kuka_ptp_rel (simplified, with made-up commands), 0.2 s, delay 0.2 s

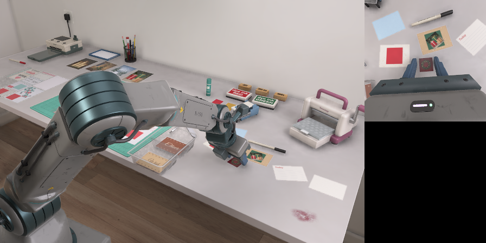R joints 97 37 68 113 -51 25 -164, 490 -355 16, 53 -17 -83, -30 -95 0, 43. Torso joints 159. Camera -273 -547 602, 77 37 -52, 44 -90 1

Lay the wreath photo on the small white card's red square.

PTP_REL {A1 0.52, A2 -0.02, A3 0.72, A4 0.07, A5 -0.41, A6 0.25, A7 0.32}
GRIP(35.1)
